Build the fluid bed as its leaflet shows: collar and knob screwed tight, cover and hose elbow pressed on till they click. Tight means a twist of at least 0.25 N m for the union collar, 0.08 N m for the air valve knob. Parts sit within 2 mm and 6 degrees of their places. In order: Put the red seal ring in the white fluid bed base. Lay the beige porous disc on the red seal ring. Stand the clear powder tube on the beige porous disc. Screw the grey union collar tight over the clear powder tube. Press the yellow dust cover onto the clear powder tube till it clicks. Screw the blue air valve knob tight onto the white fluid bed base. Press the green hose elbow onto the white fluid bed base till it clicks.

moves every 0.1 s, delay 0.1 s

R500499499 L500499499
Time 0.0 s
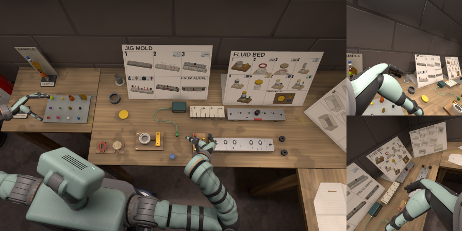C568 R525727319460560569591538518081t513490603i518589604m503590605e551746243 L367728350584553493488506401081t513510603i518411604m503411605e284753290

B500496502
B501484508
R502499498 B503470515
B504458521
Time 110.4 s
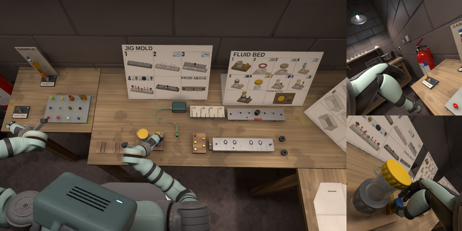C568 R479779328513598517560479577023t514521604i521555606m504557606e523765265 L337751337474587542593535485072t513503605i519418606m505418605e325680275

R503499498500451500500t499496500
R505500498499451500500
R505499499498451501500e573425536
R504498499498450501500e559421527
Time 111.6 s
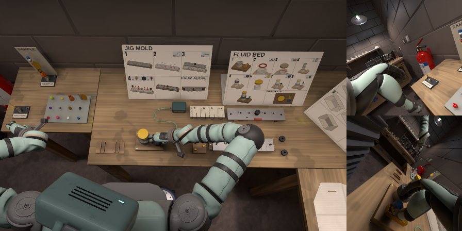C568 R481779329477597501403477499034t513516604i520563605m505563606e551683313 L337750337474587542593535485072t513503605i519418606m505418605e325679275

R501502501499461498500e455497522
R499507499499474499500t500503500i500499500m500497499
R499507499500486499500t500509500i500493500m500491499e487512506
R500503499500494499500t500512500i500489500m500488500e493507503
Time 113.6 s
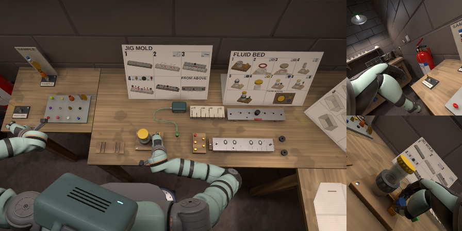C568 R480782329502598519512480597018t513524604i520553605m506555605e543757273 L337751337474587542593535486072t513503605i519418606m505418605e325680275

R501499500501549499500e410535463
R501499500501547498500
R501499499501530498500
R502499498500511499500
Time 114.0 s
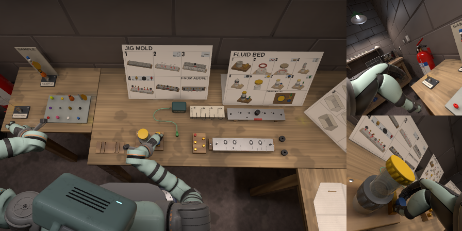C568 R480782329514598514571480567017t513525604i520554605m506556605e510767261 L336751337474587542593535486072t513503605i519418606m505418605e325679275

Rt502524491i498491497m499485494
Rt502521492i498492497m499486494
Rt501518494i499493498m499489496
R502499498501501500500t500507498i500497499m500496498
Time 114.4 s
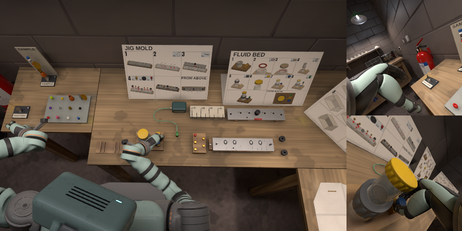C568 R480782329515598513574480564018t514525604i520554605m506556605e508767260 L337751337474587542593535485072t513503605i519418606m505418605e325679275

R502498499t499500500i501500500m500501500
R501497499t499499500i500501500m500502500
R501496498500498499500t499499500i499502500m500502500
R500492497500492500500t499499500i499502500m500502500
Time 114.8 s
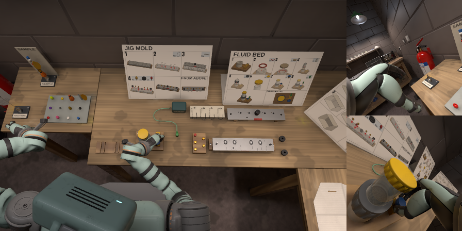C568 R480781329515598513574480564022t514522604i521555605m506558605e508767260 L337751337474587542593535485072t513503605i519418606m505418605e325679275

R500489497500483500500t499495500i500505500m500505500e527499508
R501492497500470500500t499494500i500506500m500504500e556494519
R502497498501458500500e582480531
R503499498500452501500
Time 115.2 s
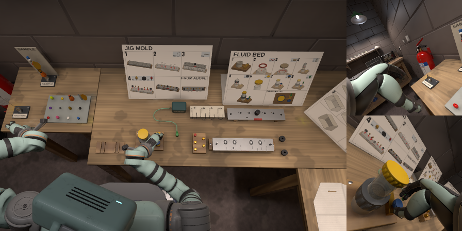C568 R479778328511598519548478585031t513518604i520561605m506562605e531763268 L336751337474587542593535485072t513503605i519418606m505418605e325680275

R504499498499450501500e589440543
R505499498498450500500e577428538
R504499498498450500500e562424527
R503498499499450501500e546426520
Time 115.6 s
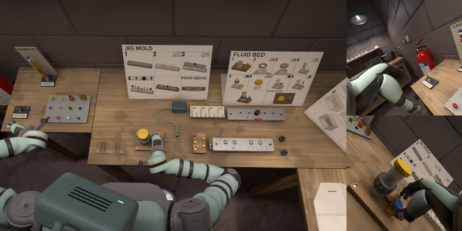C568 R480779328496598521476479595034t513516604i520563605m506563605e564735284 L337751337474587542593535485072t513503605i519418606m505418605e325679275

R503498499498450501500
R504498500498450501500
R503497501498450502500
R501497502499453502500
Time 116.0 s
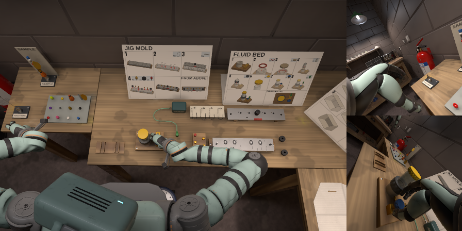C568 R481780327484598511417480552034t513516604i520563605m506563605e570705296 L337750337474587542593535486072t513503605i519418606m505418605e325680275

R502496505500457502500e447422557
R503496506500456501500
R503496504499453499500e432464539
R502500502499459498500e451490524
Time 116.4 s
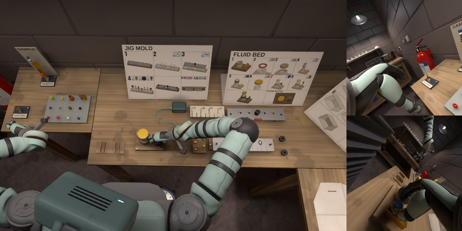C568 R481779329477597499403477487034t513516604i520563605m506563605e546681316 L337751337474587542593535485072t513503605i519418606m505418605e325679275

R500506500499470498500m500499500e472509513
R499507499499482499500t500506500i500495500m500494500e485514507
R500505498500492499500t500512500i500489500m500488500
Ri500489500m500489500
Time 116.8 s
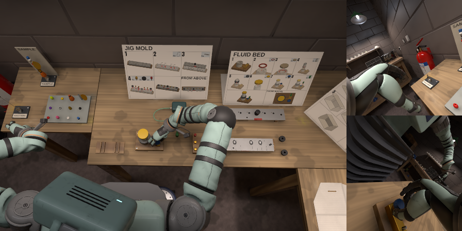C568 R480781329481598489415479451028t513519604i520560605m506559605e538684319 L337751337474587542593535485072t513503605i519418606m505418605e325679275

R500500499500501500500t500501499i500501500m500500499
R499500499500514500500t501511497i499501499m499497497
R499500498500534500500t502521492i498495497m499492495
R499499497500545501500t502524491i499492497m499490495
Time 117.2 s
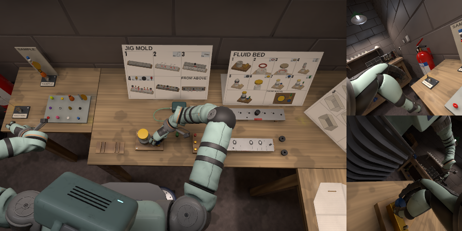C568 R480782329481598493409479465021t513521604i520555605m505555605e545685316 L337751337474587542593535485072t513503605i519418606m505418605e325679275

R499499496500548501500t503526490i499490497m500490496
R498499495500548501500
R497499496500547500500e548570446
R498499497500548500500t506526491e528574448
